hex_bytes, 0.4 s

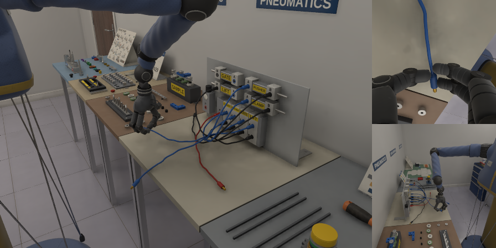R -191 592 1169, -4 100 4, -63 0 -78, 6, tips 0 -17 158, 15 6 160, -15 16 161. Base. Camera 639, -1 43 90, 100 3 0

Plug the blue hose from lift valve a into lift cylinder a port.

96186D58D83B801BB9FFF8008237F18007E27F48007E87F8800800800
